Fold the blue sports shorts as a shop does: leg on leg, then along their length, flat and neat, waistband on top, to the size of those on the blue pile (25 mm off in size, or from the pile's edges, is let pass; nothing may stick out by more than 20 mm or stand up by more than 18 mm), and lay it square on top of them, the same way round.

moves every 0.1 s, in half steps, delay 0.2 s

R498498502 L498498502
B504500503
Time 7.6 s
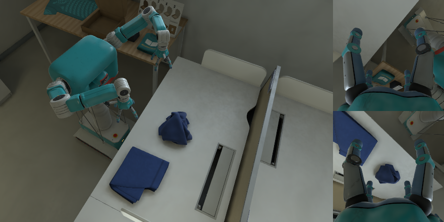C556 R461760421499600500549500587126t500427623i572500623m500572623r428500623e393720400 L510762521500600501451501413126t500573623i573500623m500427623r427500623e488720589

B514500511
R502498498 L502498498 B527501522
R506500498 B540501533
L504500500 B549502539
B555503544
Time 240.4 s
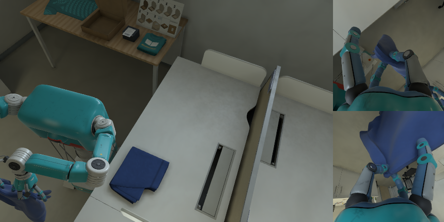C556 R323759318491591460481459411001t500495619i575500622m500510619r424500621e265728367 L373759307491591458480458412000t500511620i575500622m500497618r424500622e449728329

R504496502 L504496500500498500500 B495457572
L506496502 B493461564
R498496504498500500500 B493465559
L498496502 B494468560
R502498498 B495471568
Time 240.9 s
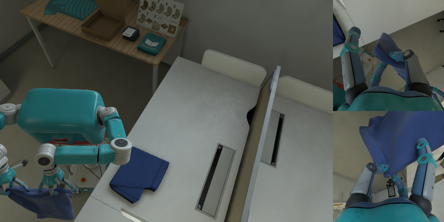C556 R351759311503591459506459409001t500495619i575500622m500510619r424500621e283728341 L402759314504591458506458410000t500511620i575500622m500497618r424500622e469728357

B496473574
B496477575
B497480578
L502496502 B498483578
B498486582
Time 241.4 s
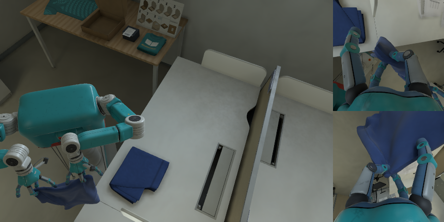C556 R381759312514591461531458415001t500495619i575500622m500510619r424500621e307728322 L429759330516591461531458415000t500511620i575500622m500497618r424500622e481728390

R502496502 B498489582
B500492578
B501495577
B501497578
B501500575
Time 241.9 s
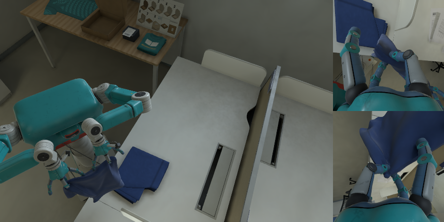C556 R411758321525591466555458427001t500495619i575500622m500510619r424500621e338728309 L451759352526591467554458428000t500511620i575500622m500497618r424500622e484728425

B502503569
B503506565
B503508562
B502510556
B501512548
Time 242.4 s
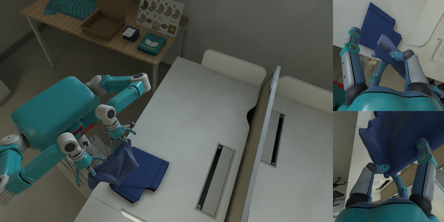C556 R436759336533591474572458445001t500495619i575500622m500510619r424500621e368728304 L467759376534591475572458445000t500511620i575500622m500497618r424500622e479728455

B501514542
R498498500 L500498500 B500516538
B499518531
B499519528
B499521522
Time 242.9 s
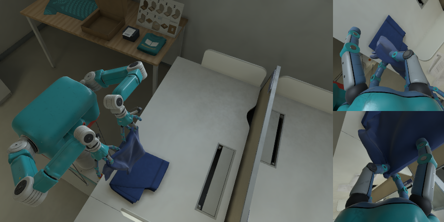C556 R450759347537591480580458457001t500495619i575500622m500510619r424500621e385728304 L474759392538591481580458457000t500511620i575500622m500497618r424500622e474728469

B498522515
B498523511
B498523510
R498496502 L498496502
hold
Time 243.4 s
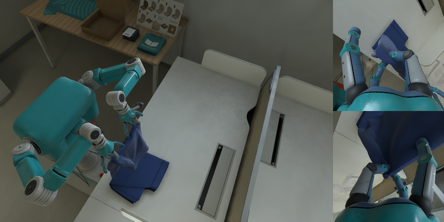C556 R454759352538591483583458463001t500495619i575500622m500510619r424500621e393728305 L475759399539591484583458463000t500511620i575500622m500497618r424500622e470728476

hold
hold
hold
hold
hold
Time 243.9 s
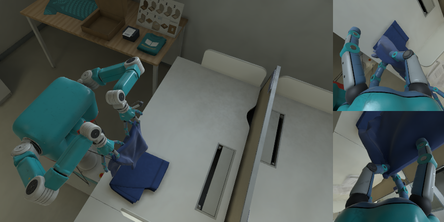C556 R455759353538591483583458464001t500495619i575500622m500510619r424500621e394728305 L475759400539591484583458464000t500511620i575500622m500497618r424500622e470728476

B500500500
hold
hold
hold
hold
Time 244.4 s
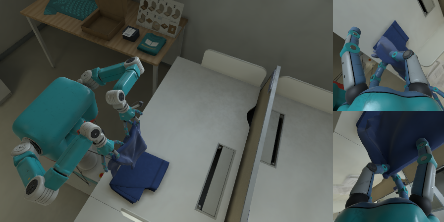C556 R455759353538591483583458464001t500495619i575500622m500510619r424500621e394728305 L475759400539591484583458464000t500511620i575500622m500497618r424500622e470728477

R496496500
L498496500
hold
hold
hold
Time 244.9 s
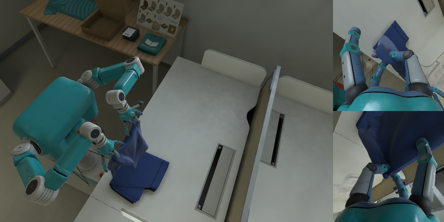C556 R455759353538591483583458464001t500495619i575500622m500510619r424500621e394728305 L475759400539591484583458464000t500511620i575500622m500497618r424500622e470728476

hold
hold
hold
hold
hold
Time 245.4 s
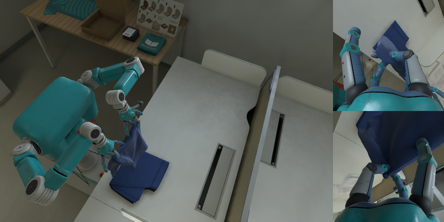C556 R455759353538591483583458464001t500495619i575500622m500510619r424500621e394728305 L475759400539591484583458464000t500511620i575500622m500497618r424500622e470728476

hold
hold
hold
hold
hold
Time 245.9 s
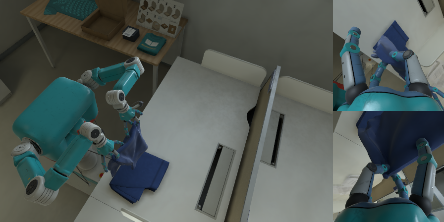C556 R455759353538591483583458464001t500495619i575500622m500510619r424500621e394728305 L475759400539591484583458464000t500511620i575500622m500497618r424500622e470728476

hold
hold
hold
hold
R504496494498500498500 L502496496498500498500
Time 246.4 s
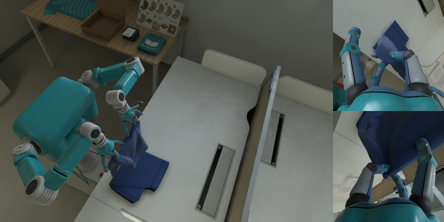C556 R455759353538591483583458464001t500495619i575500622m500510619r424500621e394728305 L475759399539591484583458464000t500511620i575500622m500497618r424500622e470728476

R511496489496500494500 L511496491496500494500
R517498481497500490500 L519498481497500490500
R524498473495500488500 L523498475495500490500
R528498468495500488500 L526498471493500488500
R532498468493498486500 L532498472493500486500
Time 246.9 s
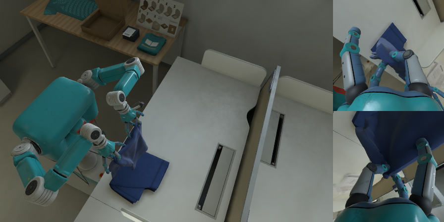C556 R457759350542589481581454464001t500495619i575500622m500510619r424500621e393729304 L478759397543589482581454464000t500511620i575500622m500497618r424500622e470728475

R532498468493500484500 L534498470493500484500
R532500468493500484500 L534500470493500484500
R532502470493500484500 L534500472493500484500
R534500470493500484500 L534502474493500486500
R534500472493500484500 L534502474493500486500m500529471
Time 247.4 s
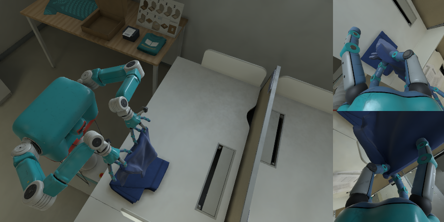C556 R467759341553581477574442467001t500495619i575500622m500510619r424500621e392732301 L487759388554581477574441467000t500511621i575500622m500498617r424500622e470730471

R534502472493500484500 L536500474493500484500
R536502474493500486500 L535500476493500484500
R536500474493500486500 L535502478493500484500
R535502478493498484500 L535502480493498486500
R535504478493498484500 L537502478493498486500
